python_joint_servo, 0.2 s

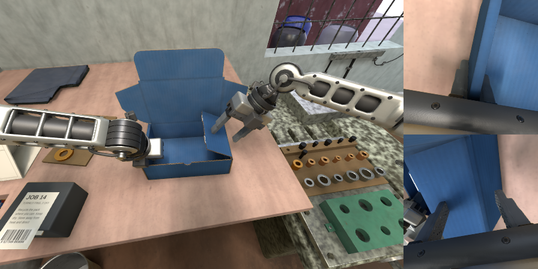R joints 71 43 -78 99 -82 65 -134, 443 -72 104, -4 55 -84, 7 -83 -55, 71. L joints 83 44 -112 121 -132 71 -86, 414 163 24, 38 4 -92, 9 -100 -1, 9. Torso joints 449. Base. Head 0 49. Camera 116 -1 470, 66 0 -75, 0 -100 0
right.servo_j([1.236, 0.743, -1.370, 1.727, -1.426, 1.142, -2.345])
right.gripper.move(0.071)
left.servo_j([1.455, 0.771, -1.953, 2.105, -2.312, 1.231, -1.506])
left.gripper.move(0.009)
torso.move(0.449)
base.move(0.000, 0.000, 0.000)
head.move(-0.001, 0.849)

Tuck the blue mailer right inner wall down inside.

right.servo_j([1.236, 0.734, -1.372, 1.719, -1.429, 1.142, -2.343])
left.servo_j([1.432, 0.762, -1.975, 2.085, -2.383, 1.232, -1.485])
left.gripper.move(0.007)
torso.move(0.448)
